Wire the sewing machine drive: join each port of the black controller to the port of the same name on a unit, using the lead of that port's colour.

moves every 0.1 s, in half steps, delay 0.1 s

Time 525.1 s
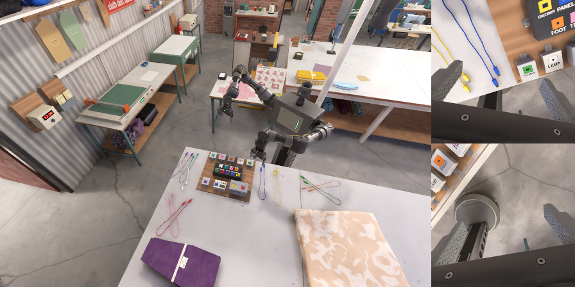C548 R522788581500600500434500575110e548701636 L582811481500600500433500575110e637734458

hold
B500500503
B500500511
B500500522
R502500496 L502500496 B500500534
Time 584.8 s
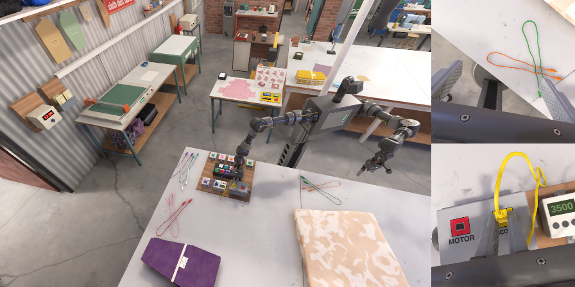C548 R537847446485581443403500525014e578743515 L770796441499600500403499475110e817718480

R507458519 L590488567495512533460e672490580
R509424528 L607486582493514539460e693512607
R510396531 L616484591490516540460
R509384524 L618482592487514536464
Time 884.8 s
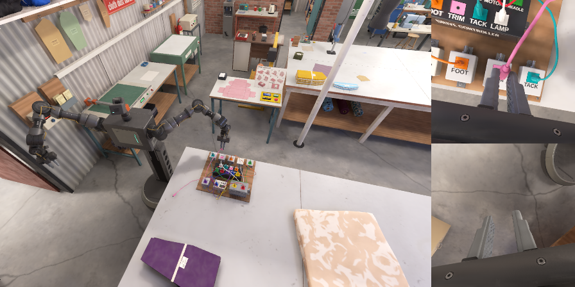C548 R182805464501600499583500555027e184710522 L512833530488588454403500526012e461740570

L499558497447500515500
L499574497467500509500
L501580498
L499572497497500501500
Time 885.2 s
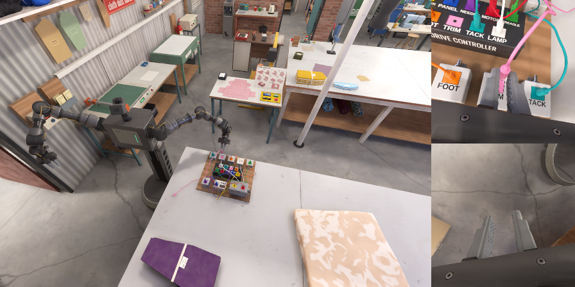C548 R182805463501600499583500555027e184710522 L512845529481568429403500526012e462762574

L498554499
L500530500
L500512500
hold
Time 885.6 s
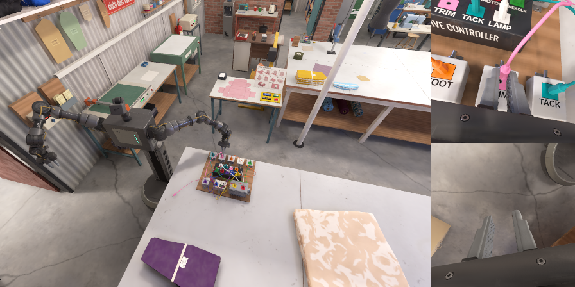C548 R182805463501600499583500555027e184710522 L512855529481568429403500526012e464771571

L499500502
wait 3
L500504500
L501508503
L501512503
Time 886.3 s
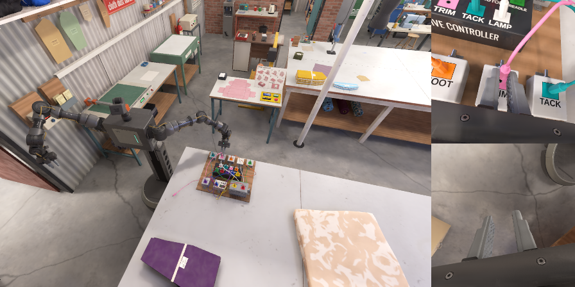C548 R182805463501600499583500555027e184710522 L512855529481568429403500526012e464771571

L502512501
L501512498
L500510500
L499510502
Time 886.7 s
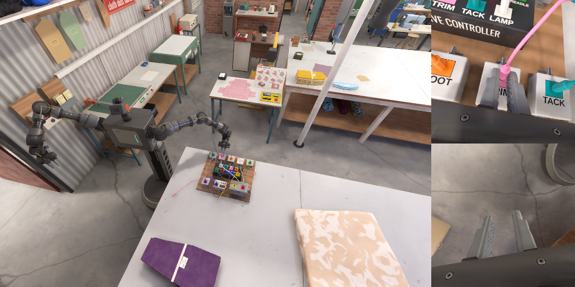C548 R182805463501600499583500555027e184710522 L513857529481568429403500526012e464773570

L500510500
L500512500
L500514500
L500518500
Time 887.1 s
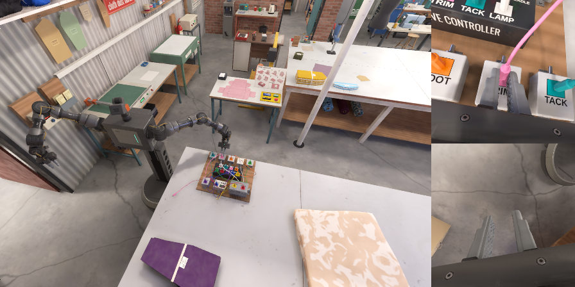C548 R182805463501600499583500555027e184710522 L512859529481567429403500526012e465774569

L500520500
L500520500
L501520498
L501522498
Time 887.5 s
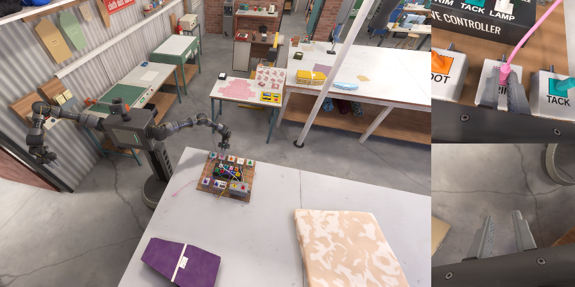C548 R182806463501600499583500555027e184710522 L512860530481566428403500526012e465776569

L501524498
L501522498506500501500
L501516498
L501512498
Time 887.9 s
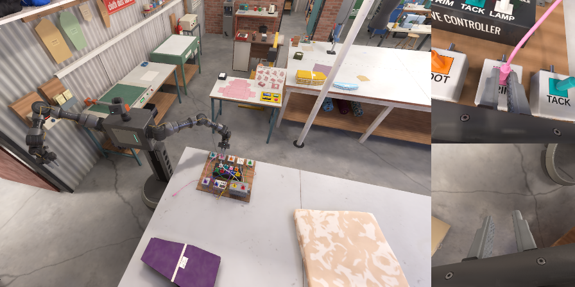C548 R181806463501600499583500555027e184710522 L512860530481566427403501525012e465777568

L501506498
L501502498
L501498498
hold
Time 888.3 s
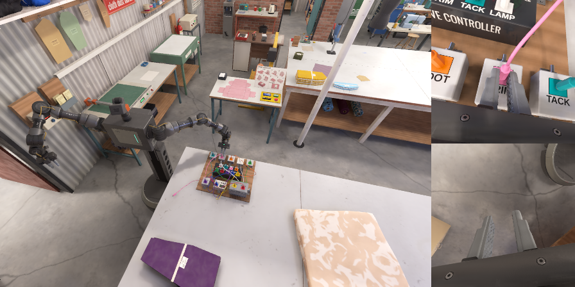C548 R182805463501600499583500555027e184710522 L512860530481567428403500525012e465775569

hold
L501498498500500500515
L500498500
L501496503
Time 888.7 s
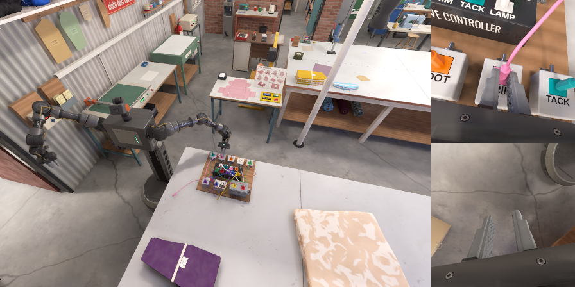C548 R182805463501600499583500555027e184710522 L512860530481568429403499526012e465775569

L502484514
L505464527
L508430535
L508402530501504498500
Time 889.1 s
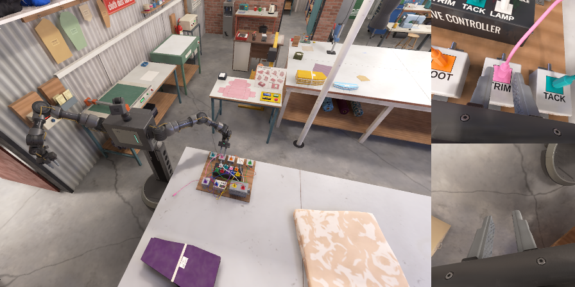C548 R182805463501600499583500555027e184710522 L513857532481568429403500526027e465772570

L501398507505522489500
L496410476508544479500
L491436449508562469500
L490462438506570465500
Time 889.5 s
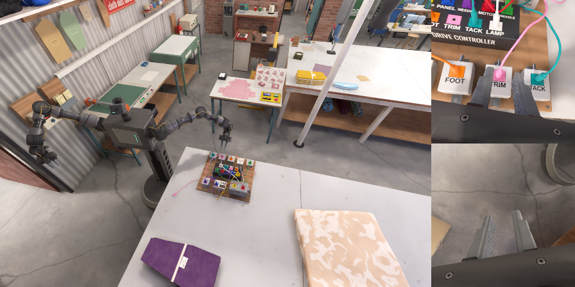C548 R182805464501600499583500555027e184710522 L514838534476572434408505539027e465756569

L488476432502574463500
L486478431498574462500
L482478431494574462500
L478480430491574463500
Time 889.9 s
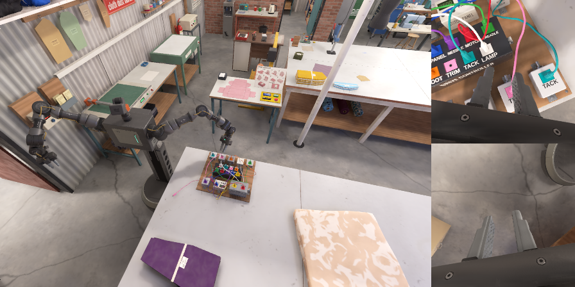C548 R182805463500600499583500555027e184710522 L511832521467580451441523577027e469741557

L472484423490574464500
L470488419489574464500
L464492417486574465500
L461494415482574467500
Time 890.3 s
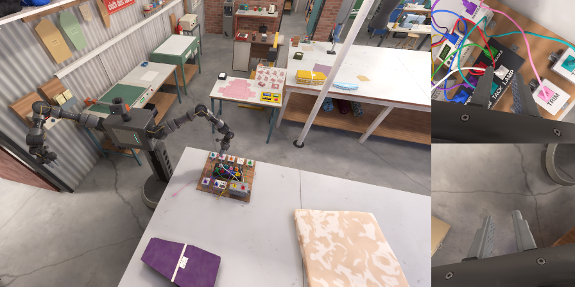C548 R182805463501600499583500555027e184710522 L506828506466586463494537593027e470730545

L454498414480572468500
L446500413475572468500
L436502410474572470500
L427504410472572471500
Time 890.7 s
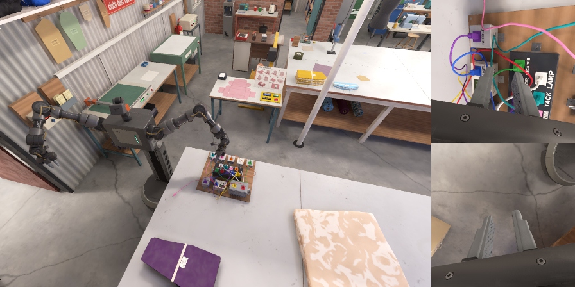C548 R182805463500600499583500555027e184710522 L497828489469589468547544576027e469722534

L414506406469574472500
L406508409466572473500
L396512411465568477500
L390514415462566478500
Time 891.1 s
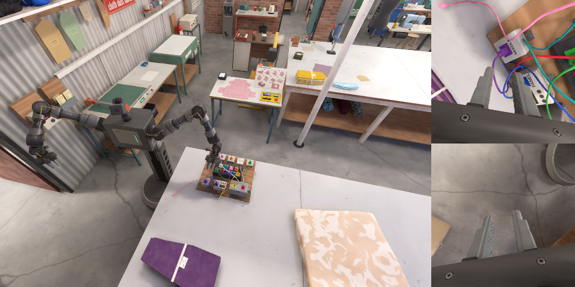C548 R182805463501600499583500555027e184710522 L481829471470589465584542534027e468718525

L385522421460562481500
L383530429459558483500
L381538439460552486500
L377544446460548486500
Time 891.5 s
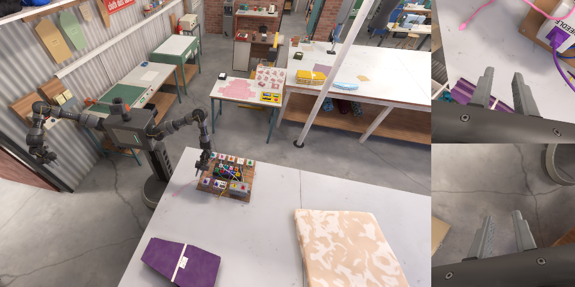C548 R182805463501600499583500555027e184710522 L459833455465583457594531485027e471722520

L377550455461542488500
L378554460462540491500
L378558462461538493500
L385564467465536494500
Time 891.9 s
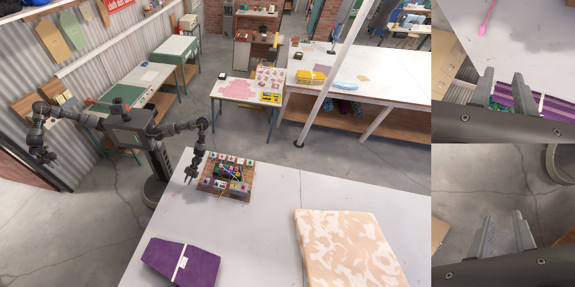C548 R182805463501600499583500555027e184710522 L435843445457574448586515451027e477738512

L406574480472530498500
L429582491480520500500
L457574502489510499500
L480556506
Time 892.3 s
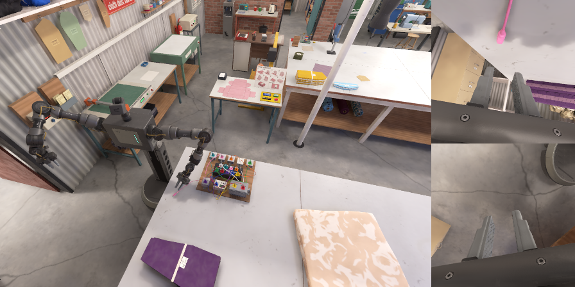C548 R182805463501600499583500555027e184710522 L416857440447564444574501433027e480760501

L493530506
L498512504
hold
hold
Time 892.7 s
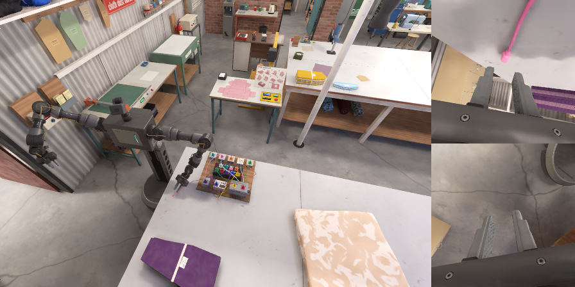C548 R182805463501600499583500555027e184710522 L413865441447563443573500431027e479768497

hold
hold
hold
L500498500
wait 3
L486514487
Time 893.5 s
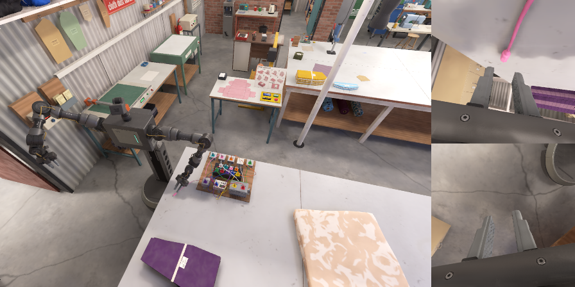C548 R182805463501600499583500555027e184710522 L413865441447563443573500432027e479768497

L475528477
L474542476
L484542483500500500473
L493530492
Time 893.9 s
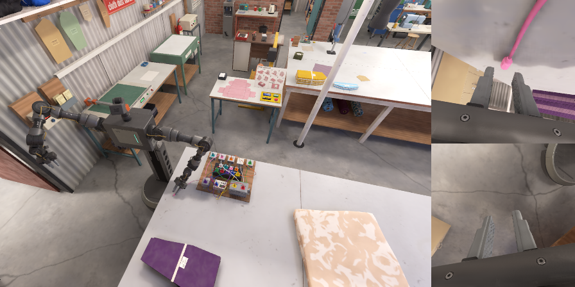C548 R182805463501600499583500555027e184710522 L409870437447563443573500431027e478774494

hold
hold
hold
hold
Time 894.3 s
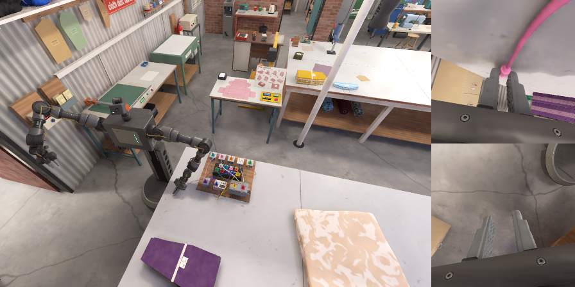C548 R182805463501600499583500555027e184710522 L408872437447563443573500432013e478778493

L503494504504500502500
L508456506513494506500
L516406508523484513500
L529372514537476524500
L535360519546470533500
